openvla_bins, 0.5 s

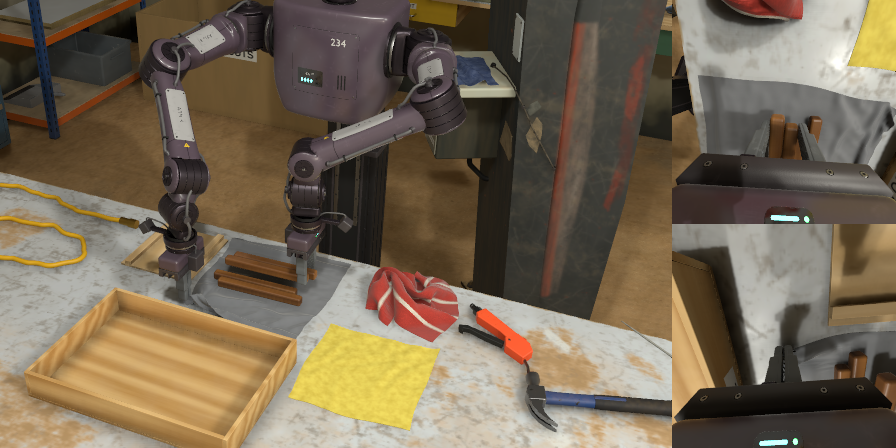R -328 149 1805, -4 85 52, 37 -48 80, 2. L -66 109 1843, -2 85 53, -34 49 -80, 39. Base. Camera 1114, 3 -85 -53

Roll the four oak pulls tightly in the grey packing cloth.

128 128 128 128 128 128 7 113 142 108 128 128 128 73 128 128 128
